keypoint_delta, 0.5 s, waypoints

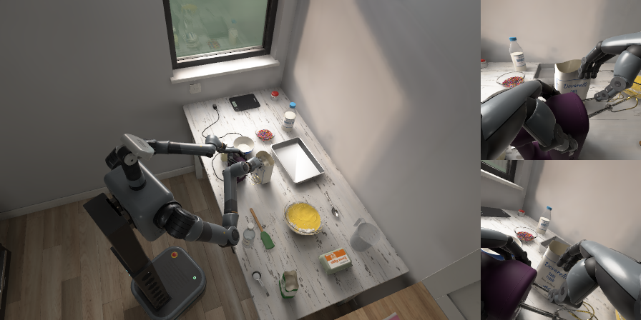R 147 1363 1039, 5 94 34, 78 -24 57, 47, tips 17 15 123, 26 78 124, 6 79 124, -15 79 121. L 68 1405 1087, 36 80 -48, -80 1 -60, 81, tips 17 0 123, 28 -98 125, 6 -98 124, -17 -92 121. Base. Camera 1552, 5 78 62, 100 -6 0

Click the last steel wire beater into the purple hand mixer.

R493513497497501497504498502t500500500i500500500m500500500r500500500 L502502501510500508487500491t505446489i498532500m500518499r500503500 B500500500
